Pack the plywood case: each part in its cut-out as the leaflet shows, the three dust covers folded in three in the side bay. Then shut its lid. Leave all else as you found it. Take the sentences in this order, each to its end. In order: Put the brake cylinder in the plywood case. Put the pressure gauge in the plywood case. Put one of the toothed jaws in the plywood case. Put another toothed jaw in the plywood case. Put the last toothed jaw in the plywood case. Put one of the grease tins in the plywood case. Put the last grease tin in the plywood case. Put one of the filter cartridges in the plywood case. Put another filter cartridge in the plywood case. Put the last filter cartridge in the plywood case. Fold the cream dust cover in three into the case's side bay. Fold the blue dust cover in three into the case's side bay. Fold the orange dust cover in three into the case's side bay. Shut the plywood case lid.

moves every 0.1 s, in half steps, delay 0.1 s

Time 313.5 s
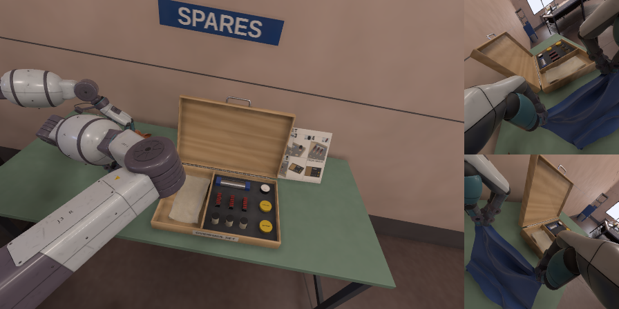C542 R400676407500600500595500531000t520547653i530559654m508558653e468594340 L393674459500600500400500498000t521448653i530437655m505442653e265614415

R497408493e485404479 L502406497e504478501
R497408493498502499500e484410478 L502408497e500470497
R496406495e482408474 L500410497499498502500e504460498
R496410495499504502500e479410470 L501406498e507458497
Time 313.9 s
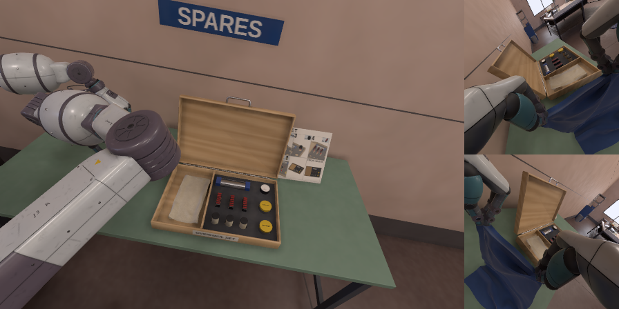C542 R399659406500600500595500530000t520547653i530559654m508558653e466580336 L393657458500600500400500498000t521448653i530437655m505442653e265610415

R496412495e483426473 L502412497e507466497
R497420493e492452477 L502420494500500500500e506472499
R497422493498502499500e494462481 L502424497e507470497
R497432493498504499500e492468484 L502432497
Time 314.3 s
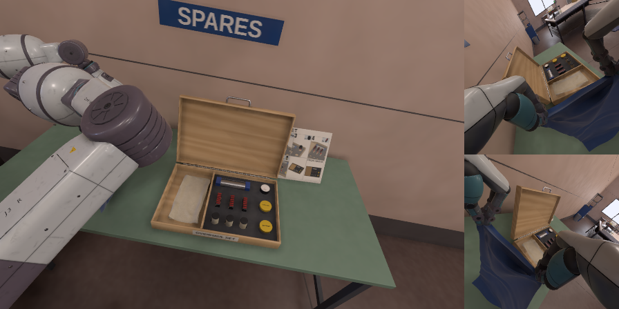C542 R399639404500600500596500528000t520547653i530559654m508558653e463563330 L394637457500600500400500497000t521448653i530437655m505442653e266600414

R496440495e492472487 L502440497
R495450494500502500500e492474487 L502448497
R495460494500502500500e491470486 L502458497
R497470493500504500500e485468487 L504472495
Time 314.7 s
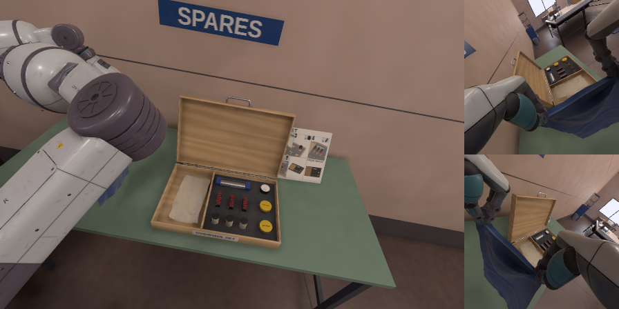C542 R398628403500600500596500526000t520547653i530559654m508558653e461558328 L394627456500600500400500497000t521448653i530437655m505442653e268597414

R502476494500504500500e487466483 L508478496
R506484492e491470481 L511484495
R516488492500504500500e501480481 L522486494
R523488489 L533488492
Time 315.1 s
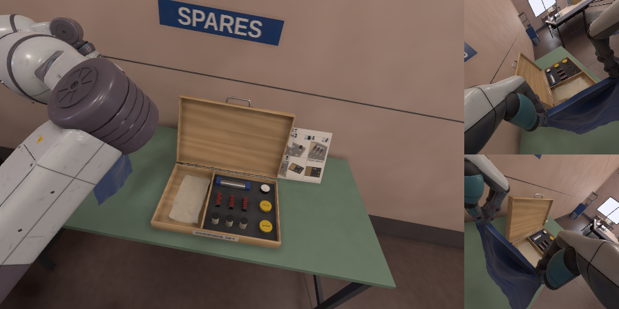C542 R399624402500600500597500524000t520547653i530559654m508558653e459551324 L396623455500600499400500497000t521448653i530437655m505442653e269594414

R534488487500504500500 L544488490500502500500
R544490487500506500500 L550490489
R549490486 L558492488502502501500
R555490485498504499500 L564490487502504501500e556484508
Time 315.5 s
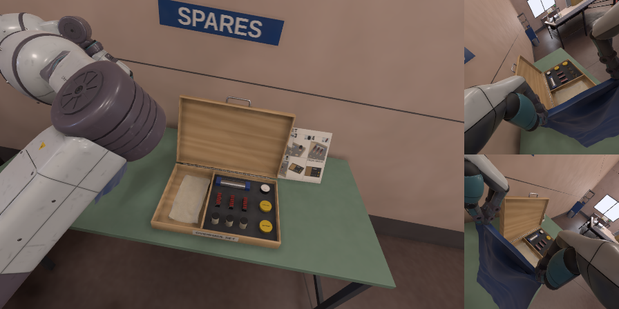C542 R406621400500600500598500520000t520547653i530559654m508558653e463550320 L405620452500600499400500498000t521448653i530437655m505442653e277593416

R562490483498506499500 L571492484e561482507
R567492482499506502500 L576492483501504498500e564486507
R573494481499506502500 L584494482e574488507
R578494480500506500500 L589492483501504498500e578490505
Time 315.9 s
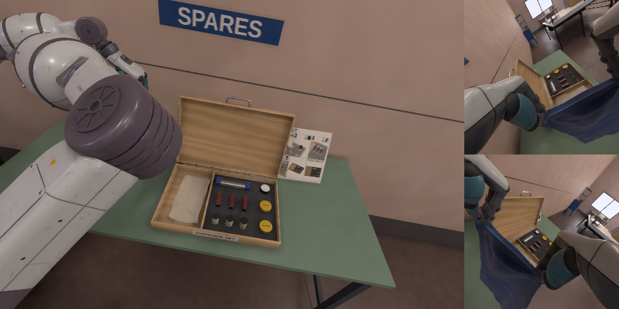C542 R419620397499600500599501517000t520547653i530559654m508558653e471551312 L420618449500600499400500501000t521448653i530437655m505442653e289590418

R581494480501506498500 L592494482500504500500e583488501
R584494479500506500500 L593496481500504500500e586490498
R587494479498506499500e540508448 L597496479501504498500e592490492
R590496478498506499500e539510446 L598498480503504500500e593494491
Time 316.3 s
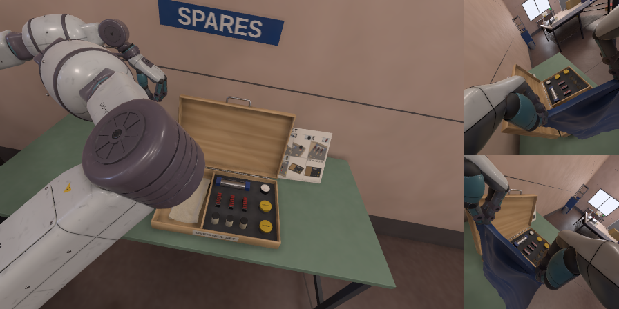C542 R436618393499600500599501512000t520547653i530559654m508558653e480553302 L440617446499600499400499504000t521448653i530437655m505442653e307587418

R590496481501506498500e537510445 L601496479503504500500e595492487
R584500479500506500500 L596500480501504498500e595498485
R554498487 L561500487e557500489
R521500495 L521500495e520500497
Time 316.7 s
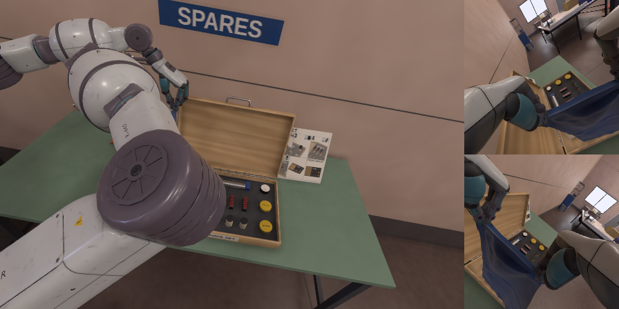C542 R454618389499600500600501508000t520547653i530559654m508558653e488556291 L460616441499600499400500507000t521448653i530437655m505442653e328586416

L495500504501500498500e496498499
Le494500501
hold
hold
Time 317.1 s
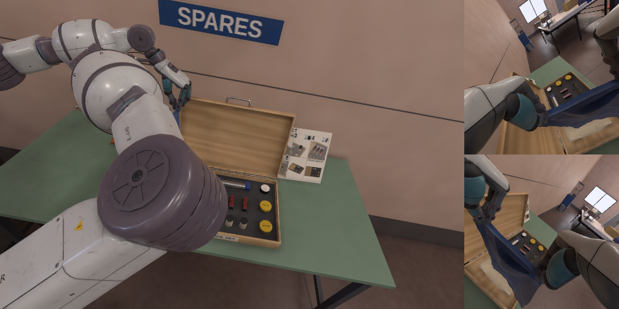C542 R455618389499600500600501508000t520547653i530559654m508558653e489556290 L461616441500600499400500508000t521448653i530437655m505442653e331586415

hold
hold
hold
hold
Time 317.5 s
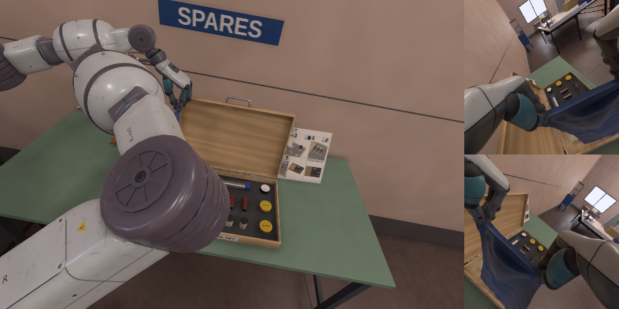C542 R456618389499600500600501508000t520547653i530559654m508558653e489556290 L462617441500600499400500508000t521448653i530437655m505442653e331586416

hold
hold
hold
hold
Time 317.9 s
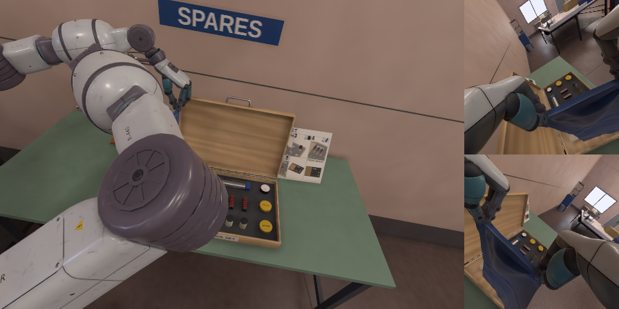C542 R455618389499600500600501508000t520547653i530559654m508558653e489556290 L461616441500600499400500508000t521448653i530437655m505442653e331586416

hold
hold
hold
hold
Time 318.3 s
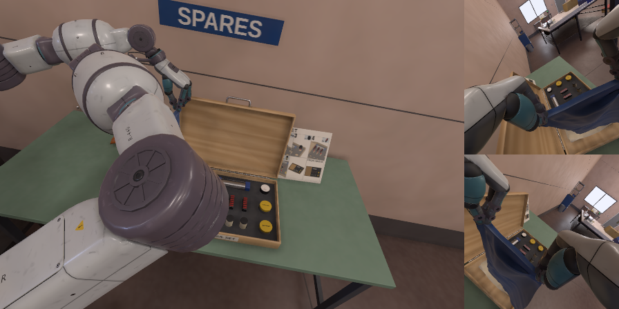C542 R455618389499600500600501508000t520547653i530559654m508558653e489556290 L461616441500600499400500508000t521448653i530437655m505442653e331586416

hold
hold
hold
hold
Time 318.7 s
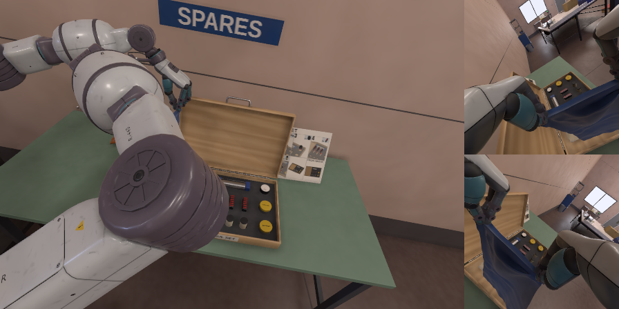C542 R455618389499600500600501508000t520547653i530559654m508558653e489556290 L461616441500600499400500508000t521448653i530437655m505442653e331586416

hold
hold
hold
hold
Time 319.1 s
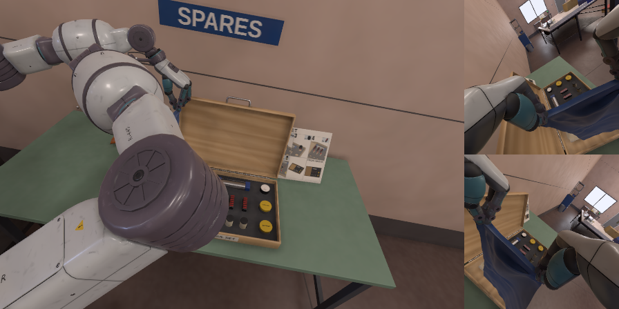C542 R455618389499600500600501508000t520547653i530559654m508558653e489556290 L461616441500600499400500508000t521448653i530437655m505442653e331586416

hold
hold
hold
hold
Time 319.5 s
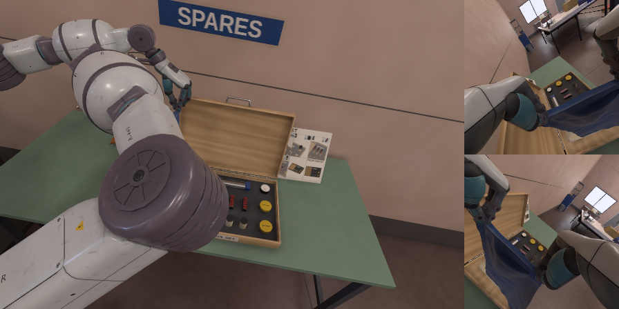C542 R455618389499600500600501508000t520547653i530559654m508558653e489556290 L461616441500600499400500508000t521448653i530437655m505442653e331586416

hold
hold
hold
hold
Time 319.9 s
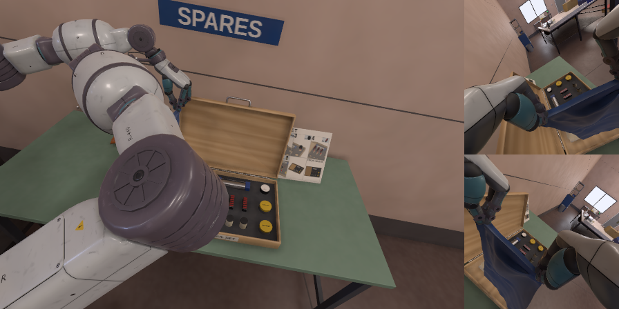C542 R455618389499600500600501508000t520547653i530559654m508558653e489556290 L461616441500600499400500508000t521448653i530437655m505442653e331586416

hold
hold
hold
hold
